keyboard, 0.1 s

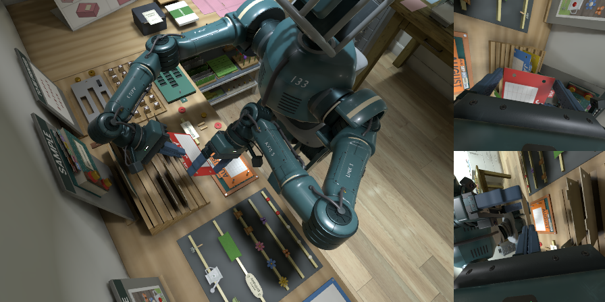R -67 703 384, 77 63 8, -57 74 -36, 0. L 5 728 347, -57 74 -37, -62 -67 -40, 104. Base. Camera 936, 8 87 49, 100 -9 0

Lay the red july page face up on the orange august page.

L> x9
